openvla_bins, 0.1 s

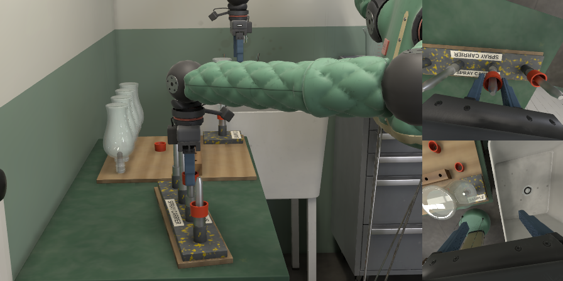R 92 -287 2011, 1 96 27, -5 -27 96, 110. L -46 78 1285, 2 96 27, 4 27 -96, 36. Base. Camera 553, -1 -96 -27

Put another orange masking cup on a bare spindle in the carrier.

128 128 128 128 128 128 255 128 133 129 128 128 128 76 128 128 128
